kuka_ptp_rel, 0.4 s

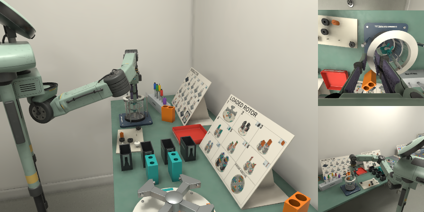R joints 41 108 -79 98 -71 101 -102, 704 81 168, -3 -6 -100, 31 95 -6, 21. Torso joints 617. Base. Camera 168 -1134 624, 47 81 -36, 86 -51 -3

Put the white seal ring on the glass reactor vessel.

PTP_REL {A1 1.53, A2 -1.46, A3 0.54, A4 1.82, A5 -0.65, A6 -2.13, A7 0.18}
GRIP(11.5)
